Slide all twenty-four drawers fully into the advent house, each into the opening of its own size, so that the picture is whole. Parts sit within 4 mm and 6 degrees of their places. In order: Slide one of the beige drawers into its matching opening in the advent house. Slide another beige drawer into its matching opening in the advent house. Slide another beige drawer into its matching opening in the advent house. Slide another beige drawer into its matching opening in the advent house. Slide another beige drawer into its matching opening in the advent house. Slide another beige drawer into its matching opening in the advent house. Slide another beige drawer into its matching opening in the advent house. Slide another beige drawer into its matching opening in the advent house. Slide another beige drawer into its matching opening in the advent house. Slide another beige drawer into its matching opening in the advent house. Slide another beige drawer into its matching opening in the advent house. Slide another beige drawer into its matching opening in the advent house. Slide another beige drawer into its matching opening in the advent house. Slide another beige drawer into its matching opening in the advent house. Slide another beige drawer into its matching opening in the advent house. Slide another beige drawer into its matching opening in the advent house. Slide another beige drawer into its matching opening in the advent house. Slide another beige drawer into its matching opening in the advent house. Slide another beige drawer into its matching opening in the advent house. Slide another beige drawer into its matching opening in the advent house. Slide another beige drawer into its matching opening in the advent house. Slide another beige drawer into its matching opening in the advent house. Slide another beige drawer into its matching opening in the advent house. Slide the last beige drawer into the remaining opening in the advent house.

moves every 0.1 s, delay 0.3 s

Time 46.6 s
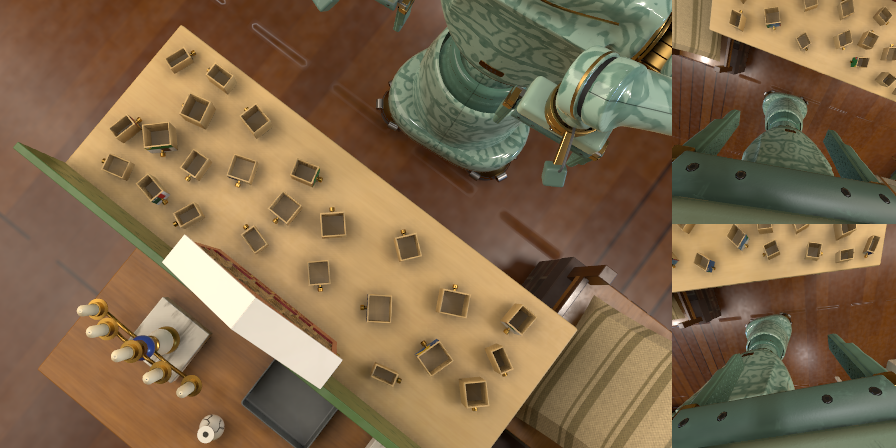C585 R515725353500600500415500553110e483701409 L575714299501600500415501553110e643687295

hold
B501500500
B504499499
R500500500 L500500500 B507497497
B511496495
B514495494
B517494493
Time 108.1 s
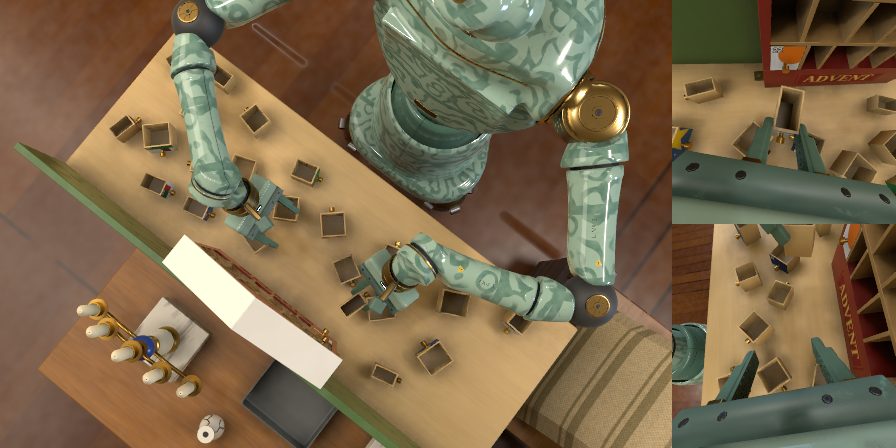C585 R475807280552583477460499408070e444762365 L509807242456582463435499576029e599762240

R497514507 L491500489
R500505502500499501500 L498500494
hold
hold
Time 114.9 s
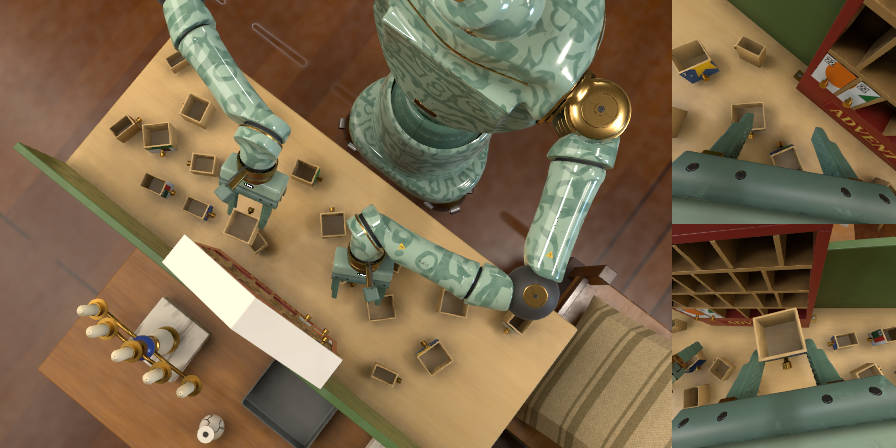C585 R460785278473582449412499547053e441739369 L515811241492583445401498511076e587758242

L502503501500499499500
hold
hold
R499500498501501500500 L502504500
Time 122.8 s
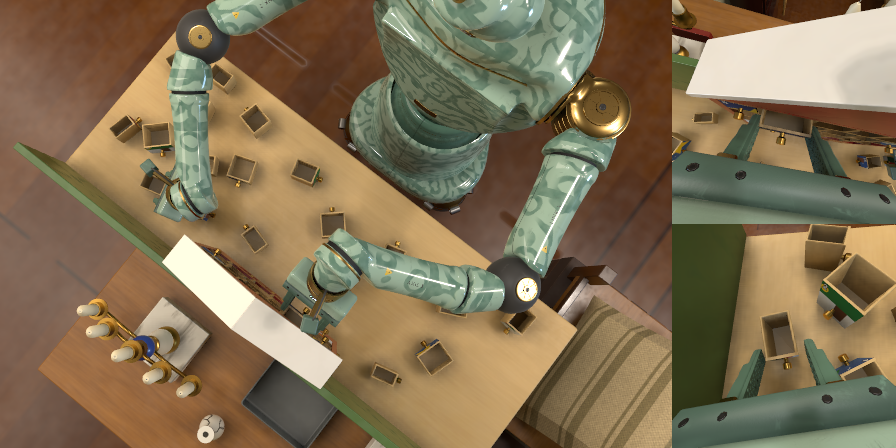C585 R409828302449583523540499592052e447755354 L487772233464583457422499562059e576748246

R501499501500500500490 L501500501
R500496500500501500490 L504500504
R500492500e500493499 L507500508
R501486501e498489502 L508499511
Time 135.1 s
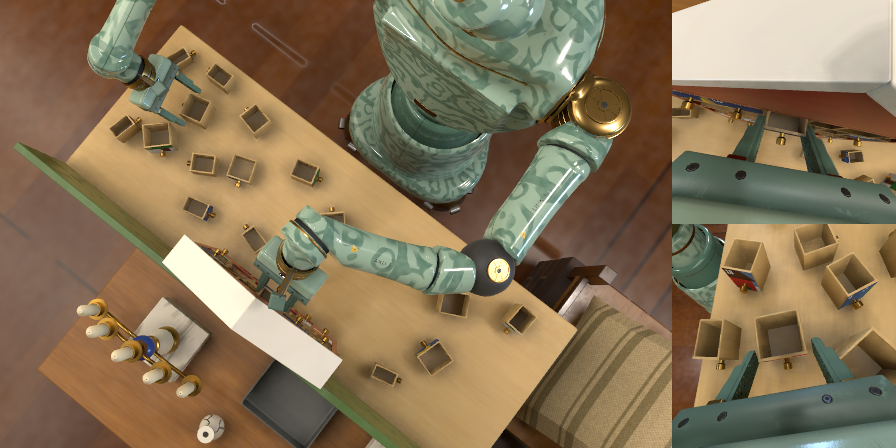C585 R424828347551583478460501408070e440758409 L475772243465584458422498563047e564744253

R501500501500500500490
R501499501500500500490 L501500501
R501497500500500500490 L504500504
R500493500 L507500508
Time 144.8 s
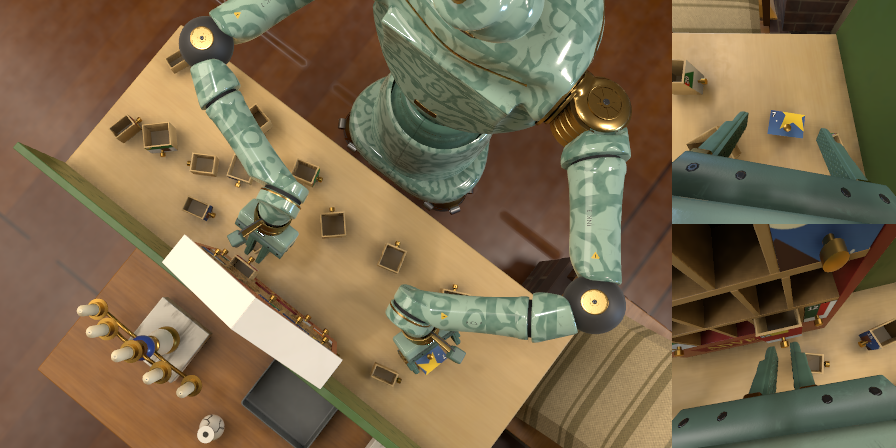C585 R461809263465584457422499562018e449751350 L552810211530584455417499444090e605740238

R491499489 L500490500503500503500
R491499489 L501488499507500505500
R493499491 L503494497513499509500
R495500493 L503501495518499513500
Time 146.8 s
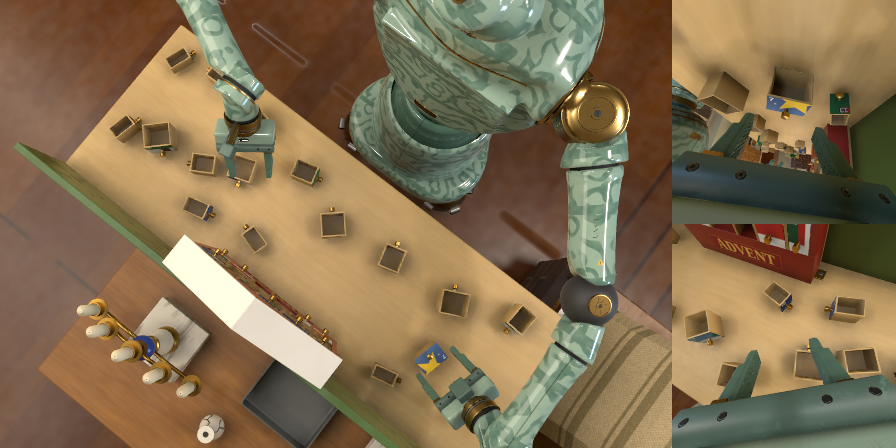C585 R460810308501583445400499497064e438751402 L552815207456571555421499438076e613762239

R494509556500478500500
R494510552500483500500
R495512536500489500500 L501499500
R497513517
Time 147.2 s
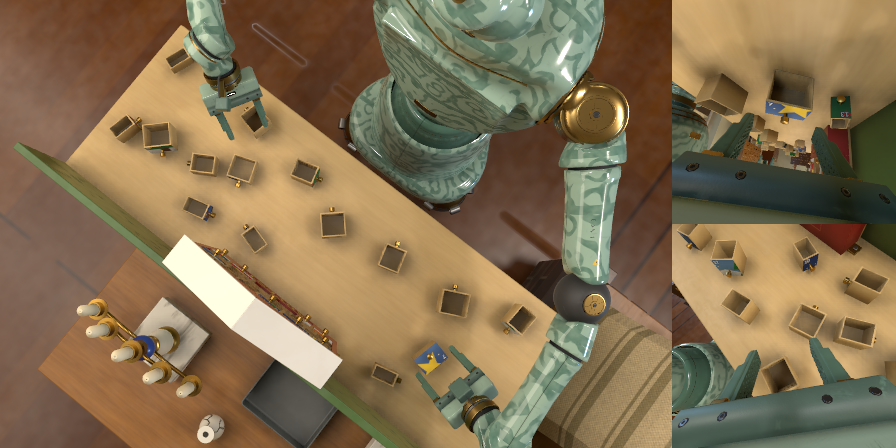C585 R458813332523583449409500459064e446750427 L552817207456570556421499438076e611765240

R499509506501498500500
hold
hold
hold
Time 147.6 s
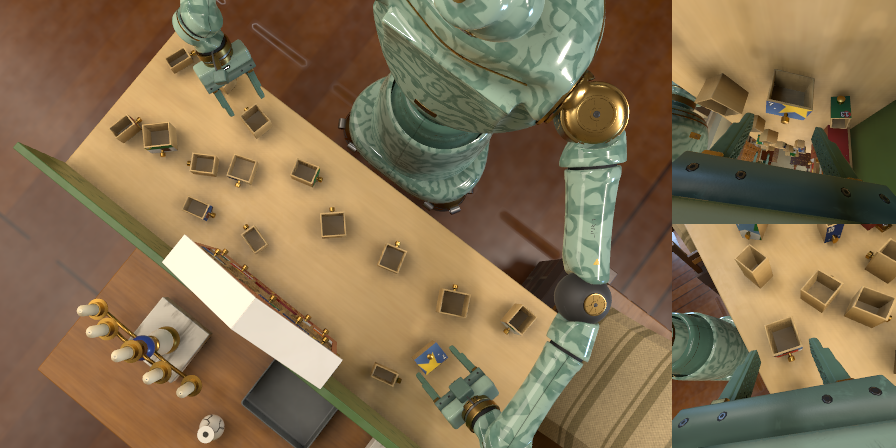C585 R457818345530583452415500447064e453749437 L552817207456570556421499438076e611765240

R499500499500497500500
R499499499500493500500
R500499499500492500500
R500500499499493500500 L500500500
R500504499500495500500 L499504501
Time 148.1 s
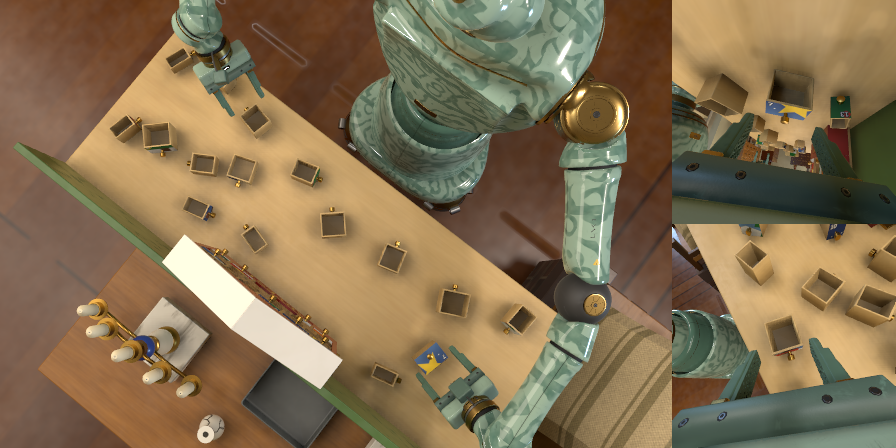C585 R457818344531583454417500444064e452749436 L552816207456570556421499438076e611765240

R501508499 L498508502
R502512498500500500500 L498513503e496512503
R502515498 L498517504e495515504
R502515498 L497519504e494514504
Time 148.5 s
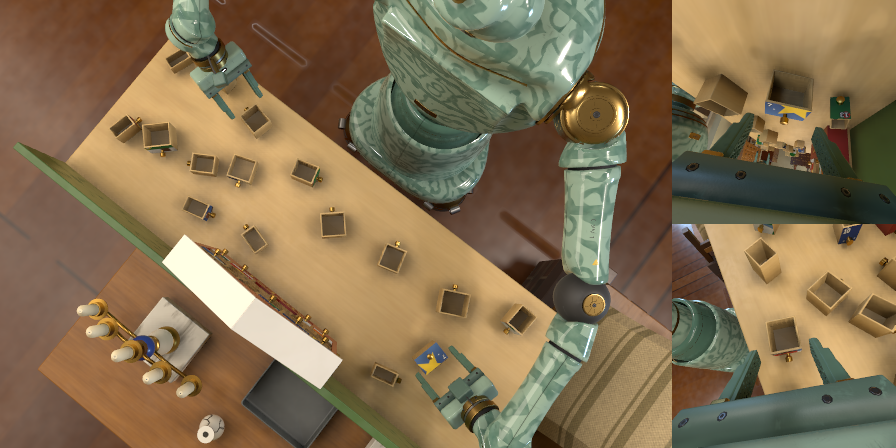C585 R456819344536583457423500436064e450750433 L552818207456570556421499438076e610766240

R502515498 L497517503e493512504
R502512498 L498513503e494509503
R501507499 L499509502e496506502
R501504500 L500505501e497504501
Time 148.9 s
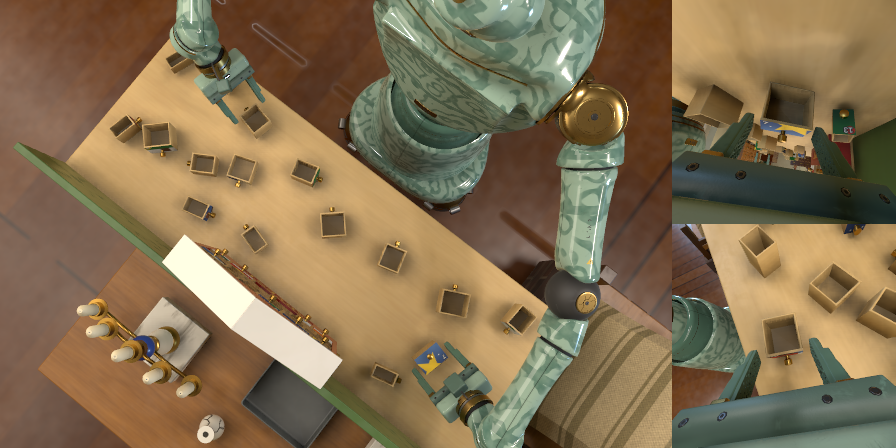C585 R457825343536583457423500437064e449751431 L551824209456570556421499438076e608771241

R500502500 L500503501e498503501
R500501500 Le499502501
hold
hold
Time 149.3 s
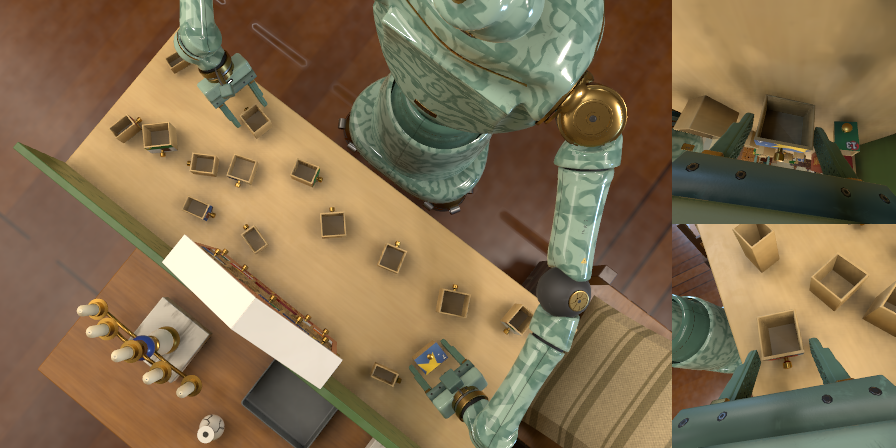C585 R458829342536583457423500437064e448752430 L550829209456570556421500438076e606774242

R500499501500500500460 L500500500500500500460
R500499501500500500460 L500500500500500500460
R501499500500500500460 L500499500500500500460
R501499500500500500490 L500499500500500500490
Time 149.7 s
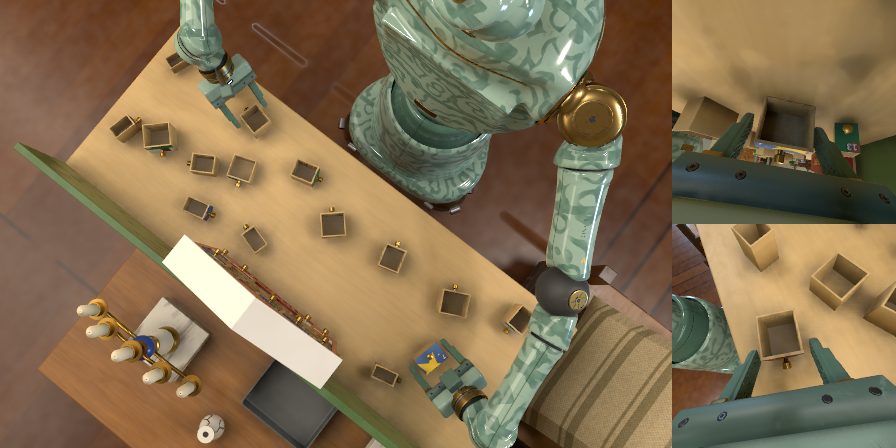C585 R458830342536583457423500437064e448752430 L550830210456570556421500438076e606774243

R500499500500500500490 L500499501500500500490
R500497500500500500490 L500496501500500500490
R500493500 L501493500
R500486501 L501486500
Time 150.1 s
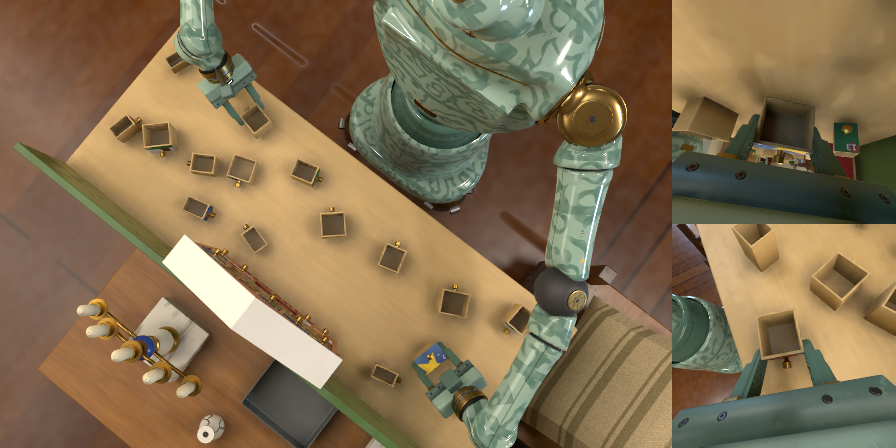C585 R458830342536583457423500437047e448752430 L550830210456570556421500438059e605774243

R501480501 L501480501
R501476501 L500477501
R500475500 L500475500
R501479500 L500478501
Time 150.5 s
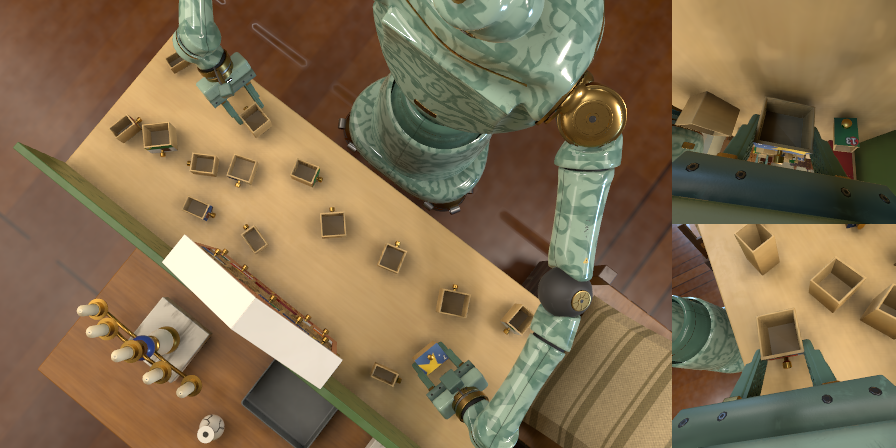C585 R458825342535583457423500437047e449751431 L550825210456570556421500438059e609773242

R501483500 L501483501
R500490500 L501491501
R500497500 L500497500
hold
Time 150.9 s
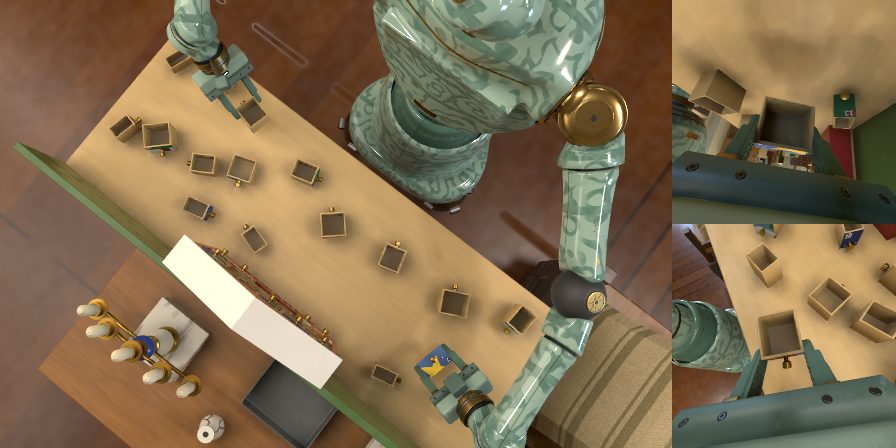C585 R458816342535583457423500437047e450749434 L550816210456570556421500438059e612770241

hold
R501491500 L501493500
R501482496500502500500 L501487501497501499500
R503479478500510500500 L501488505489507493500e508496499
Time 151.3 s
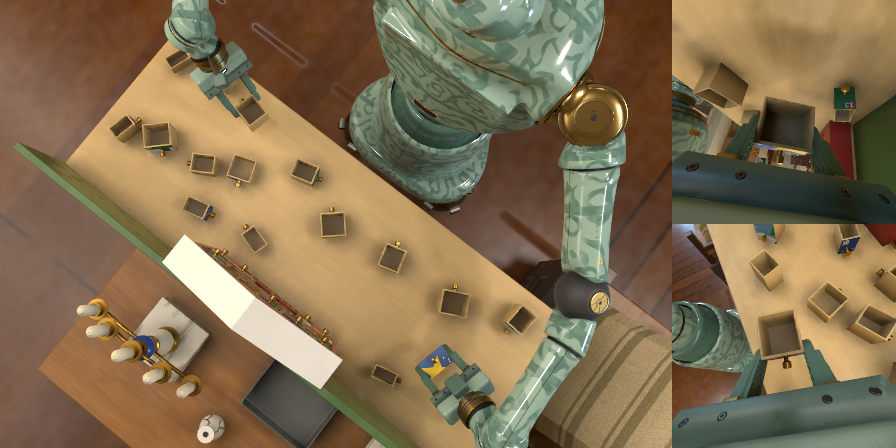C585 R458814342536583457423500437047e450749434 L550814210456570556421500438059e612769241

R505479459500518500500 L500493508481513486500
R505482451500525500500 L499499507474515483500
R504484449500530500500e482496463 L499502507470517484500
R504485451499533500500 L500502506468518486500
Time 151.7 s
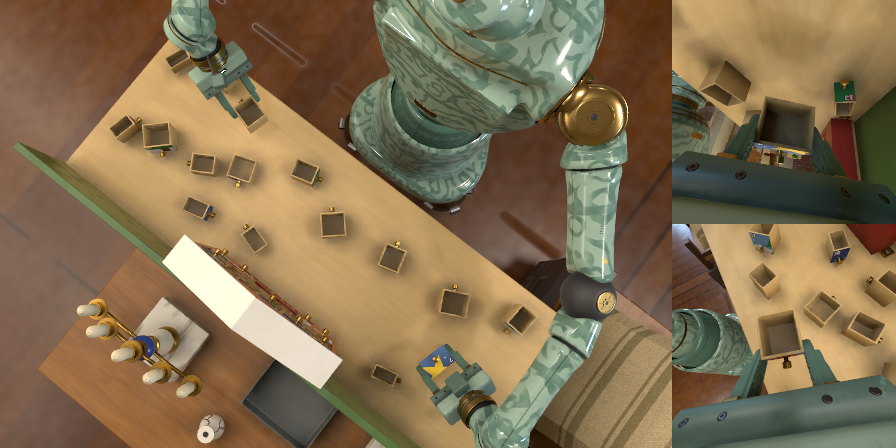C585 R458808338532583455419500442047e449749432 L550810211462576552419499442059e615768241

R504487452499534500500 L500502504468518488500
R503489453499535499500 L498503503468517490500
R503490454499535500500 L496504502467517492500
R501491452499534501500 L496504502465518495500
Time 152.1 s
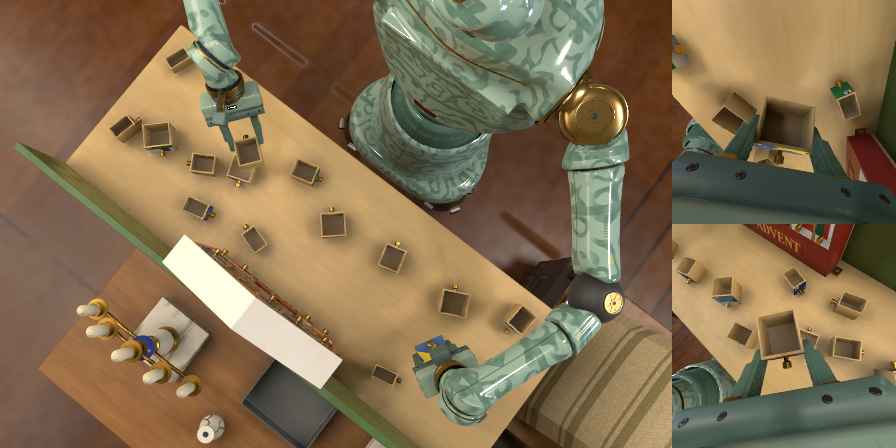C585 R460801316510583446402500481047e441748416 L550811213492598518406499465059e618766240

R498492452500532501500 L496504503466518498500
R495494451500528501500e512485431 L494504505468517500500
R493495453500522501500 L493504505471514501500
R490496465499513500500 L495506503480510501500
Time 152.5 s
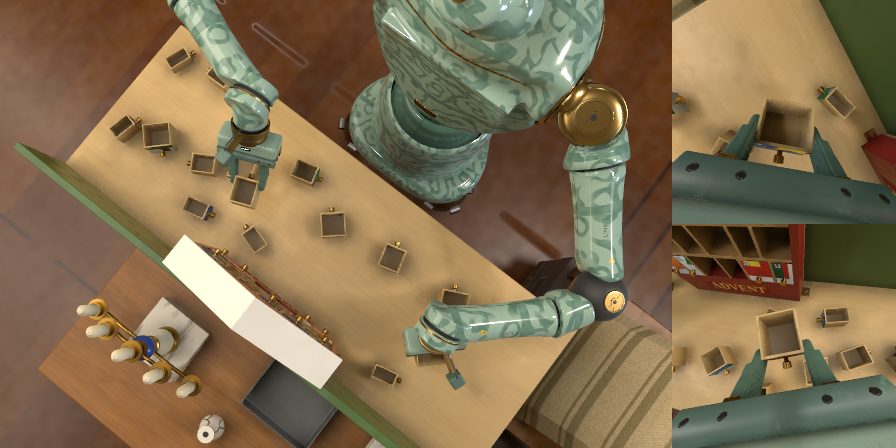C585 R460797295482583447406500533047e438745387 L549813214502594467400499492059e620769241

R489498480 L497508501489506501500
R492500492
L500501501
hold
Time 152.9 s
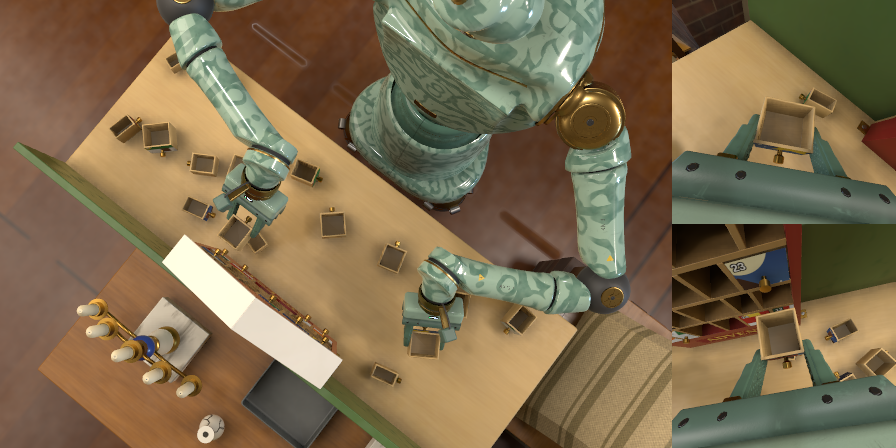C585 R456795274465583456422500562047e443740362 L546816216489572432401499514059e625777245

hold
R498499498501500500500 L501505500
R495499495 L500512500
R495500493 L500518500
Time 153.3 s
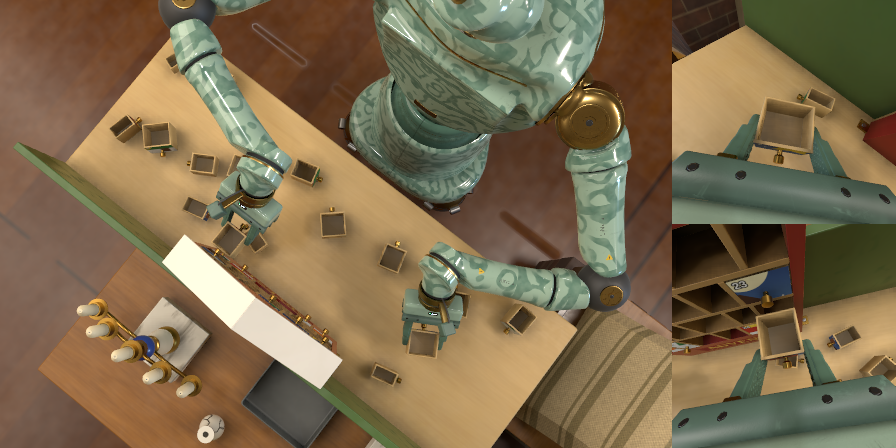C585 R455795273465583456421500562047e443741362 L546817216488571430401499516059e625777245

R494500492 L501522501501500500500
R492499490 L501522501
R491499488 L500520501
R491499488 L500515500
